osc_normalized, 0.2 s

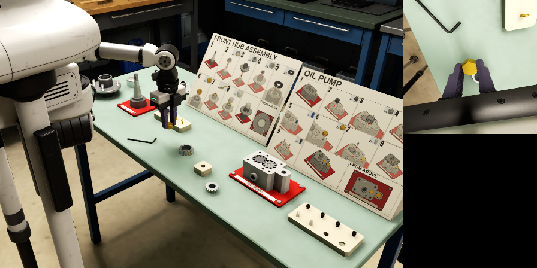R 617 71 87, 0 1 -100, 100 -2 0, 23. Base. Camera -131 -783 717, 62 59 -51, 69 -72 1

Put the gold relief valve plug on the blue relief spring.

[0.042, -0.297, 0.031, -0.009, 0.000, -0.045, 1.00, 0.000, 0.000, 0.000]
